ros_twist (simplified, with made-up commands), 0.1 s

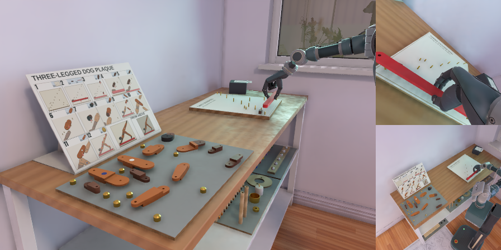R 350 -655 75, 1 1 -100, 98 -19 1, 17, tips 15 30 124, 23 62 125, 7 62 124, -10 42 56, -22 41 51. Base. Camera 398 788 368, 25 -92 -31, -97 -26 0

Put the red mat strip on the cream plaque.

twist: {linear: {x: -0.002, y: -0.019, z: -0.027}, angular: {x: 0.00, y: 0.00, z: 0.00}}
gripper: {position: 0.002}
thumb: {thumb_x: 0.000, thumb_y: 0.000, thumb_z: 0.000}
index: {index_x: 0.000, index_y: 0.000, index_z: 0.000}
middle: {middle_x: 0.000, middle_y: 0.000, middle_z: 0.000}
ring: {ring_x: 0.000, ring_y: 0.000, ring_z: 0.000}
little: {little_x: 0.000, little_y: 0.000, little_z: 0.000}
cmd_vel: {linear: {x: 0.000, y: 0.000}, angular: {z: 0.00}}
